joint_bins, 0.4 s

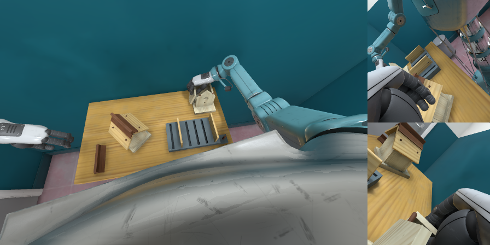R joints 33 22 -14 62 79 -75 -82, 511 -202 93, 9 27 -96, 25 93 28, 5, tips 16 37 125, 22 57 125, 5 57 125. L joints 35 81 -42 110 116 -73 -78, 327 338 239, 0 0 -100, 10 99 0, 38, tips 15 -20 124, 21 -73 125, 4 -73 125. Torso joints 416. Base. Camera 95 -18 652, 42 -13 -90, -29 -96 0

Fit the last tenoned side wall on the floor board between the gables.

146 128 123 96 135 107 96 0 128 128 128 128 128 128 128 128 128 128 128 128 128 128 128 128 101 128 128 128 128 128 128 128 128 128 128 128 128 128
